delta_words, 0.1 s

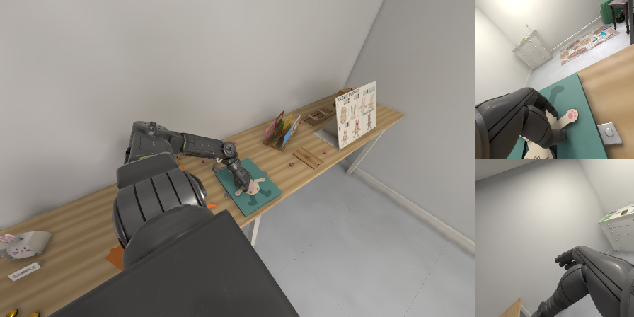R 561 122 -40, 27 21 94, 96 -5 -27, 81, tips 13 -10 103, 18 89 104, 3 90 105, -11 90 102, -24 88 86. L 15 642 425, -3 100 -4, -83 0 56, 14, tips 13 -21 104, 13 -59 105, 6 -37 58, -8 -34 50, -18 -34 46. Base. Head 56 46. Camera 669, 0 72 69, 100 0 0

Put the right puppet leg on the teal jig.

R right 0 L up 6 away 1 tipnear 1 open 2t500502500i500500500m500500504r500500503l500500502 E499500
